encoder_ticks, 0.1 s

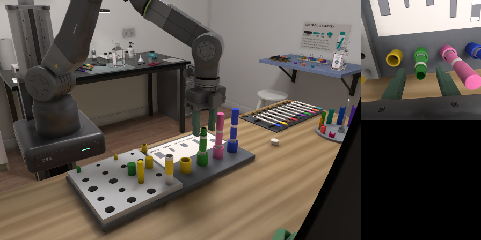R joints -41 41 78 0 61 38, 505 301 133, 0 0 -100, -6 100 0, 49. Torso joints 436. Camera 1061 -174 464, -75 53 -39, 57 82 1
1582,2509,2941,2048,2743,2478,49,436

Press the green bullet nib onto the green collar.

1582,2508,2943,2048,2742,2478,49,436
